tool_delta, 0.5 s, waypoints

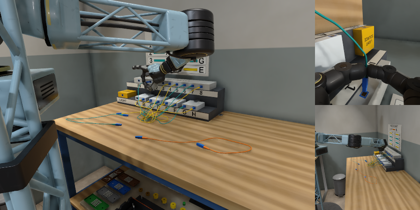R -93 196 1186, -67 46 58, -31 -89 35, 0, tips 0 -13 158, 30 100 174, 0 7 161, -30 100 174. Base. Camera 347, -1 28 96, 100 4 0

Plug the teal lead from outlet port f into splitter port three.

R495499501499500500500t500502499m500494496 B500500500
